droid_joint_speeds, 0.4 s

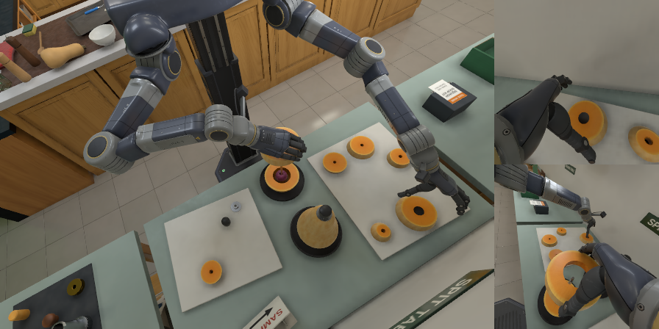R joints 44 81 -85 110 87 -53 22, 416 -2 266, -20 28 -94, 67 74 8, 96, tips 15 -21 119, 21 111 121, 4 113 121, -12 109 121, -28 106 101. L joints 29 68 -80 35 43 -39 66, 756 323 96, 25 -22 -94, -78 -63 -6, 96, tips 15 32 111, 21 -124 112, 4 -125 113, -12 -125 109, -29 -121 89. Torso joints 635. Base. Camera 757 -198 866, -48 11 -87, 45 88 -14

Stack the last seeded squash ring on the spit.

[0.00, 0.00, 0.00, 0.00, 0.00, 0.00, 0.00, 0.00, 0.000, 0.000, 0.000, 0.000, 0.000, 0.000, 0.000, 0.000, 0.000, 0.000, 0.000, 0.000, 0.000, 0.000, 0.000, -0.06, -0.03, 0.00, -0.10, -0.02, 0.06, 0.01, 0.00, 0.000, 0.000, 0.000, 0.000, 0.000, 0.000, 0.000, 0.000, 0.000, 0.000, 0.000, 0.000, 0.000, 0.000, 0.000, 0.000, 0.000, 0.000, 0.000]
